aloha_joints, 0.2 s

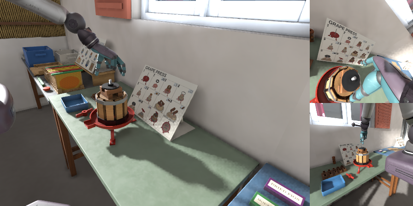R joints -69 39 -78 114 43 26 0, 529 19 307, 1 -1 -100, 89 -46 2, 96, tips 15 -12 123, 23 102 125, 6 106 126, -10 40 66, -21 39 60. Torso joints 739. Base. Camera 199 -724 569, 56 69 -46, 79 -61 5
[-1.203, 0.689, -1.355, 1.987, 0.755, 0.455, 0.001, 1.00, 0.015, -0.012, 0.123, 0.023, 0.102, 0.125, 0.006, 0.106, 0.126, -0.010, 0.040, 0.066, -0.021, 0.039, 0.060, 0.739, 0.000, 0.000, 0.000]

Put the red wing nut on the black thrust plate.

[-1.214, 0.702, -1.370, 1.977, 0.751, 0.474, 0.021, 1.00, 0.016, -0.011, 0.123, 0.024, 0.106, 0.124, 0.006, 0.106, 0.125, -0.010, 0.041, 0.066, -0.021, 0.039, 0.060, 0.739, 0.000, 0.000, 0.000]
